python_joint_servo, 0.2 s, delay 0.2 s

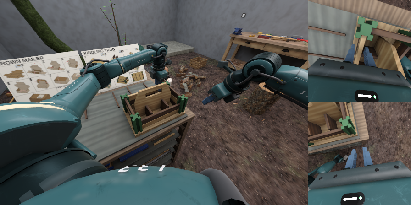R joints 87 26 -79 95 -96 76 11, 511 -6 185, 23 36 -91, 84 -54 0, 20. L joints 81 37 -73 68 -101 97 -4, 580 271 124, 1 -1 -100, -54 -84 0, 26. Torso joints 416. Base. Head 29 43. Camera 102 40 489, 64 35 -68, 48 -88 0
right.servo_j([1.519, 0.453, -1.371, 1.654, -1.683, 1.322, 0.196])
right.gripper.move(0.020)
left.servo_j([1.411, 0.645, -1.274, 1.182, -1.761, 1.687, -0.062])
left.gripper.move(0.026)
torso.move(0.416)
base.move(0.000, 0.000, 0.000)
head.move(0.501, 0.750)

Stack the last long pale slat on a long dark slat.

right.servo_j([1.520, 0.451, -1.372, 1.653, -1.684, 1.323, 0.198])
left.servo_j([1.461, 0.707, -1.249, 1.241, -1.728, 1.758, -0.062])
head.move(0.499, 0.750)
